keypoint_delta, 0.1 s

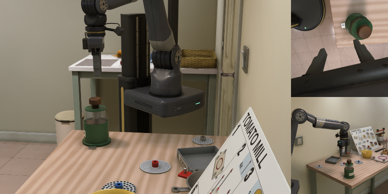R -164 248 1256, 1 100 0, 6 0 -100, 64. Camera 477, 0 26 97, 100 0 0

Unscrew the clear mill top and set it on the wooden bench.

R511505476515500496484498497
